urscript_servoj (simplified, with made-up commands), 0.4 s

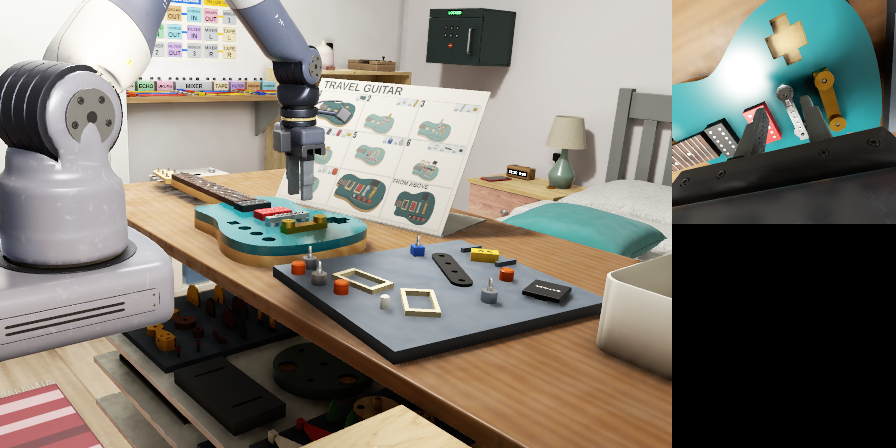R joints -19 44 85 -2 49 28, 522 139 95, 5 -1 -100, -14 -99 0, 40. Torso joints 526. Base. Camera -177 -810 354, 62 74 -26, 78 -63 4
servoj([-0.3232, 0.7628, 1.4796, -0.0433, 0.8524, 0.4903])
rq_move(162)
set_torso([0.526])
set_base([0.000, 0.000, 0.0000])

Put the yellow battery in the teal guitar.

servoj([-0.1487, 0.7787, 1.4443, -0.1199, 0.7828, 0.5782])
set_base([0.000, 0.000, -0.0001])
